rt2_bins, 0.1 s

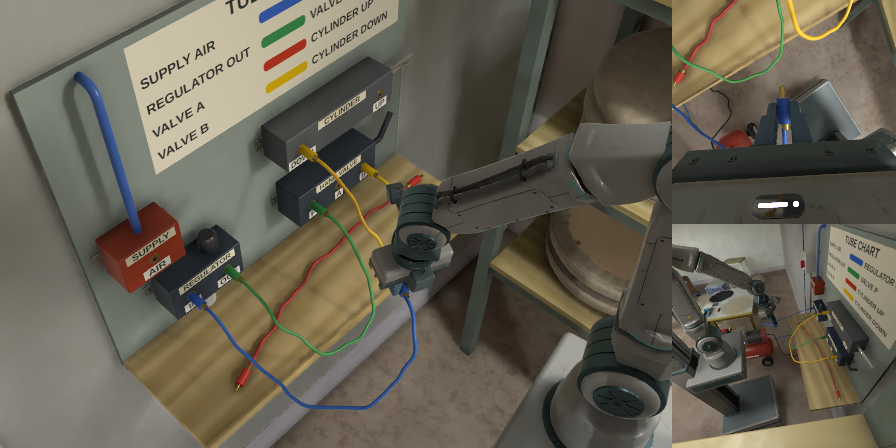R 402 33 215, 20 -14 -97, -52 -85 2, 14. Base. Camera 52 673 1179, 39 -53 -75, -81 -59 -1

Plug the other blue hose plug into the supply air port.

0 137 143 134 128 128 134 238 128 128 128
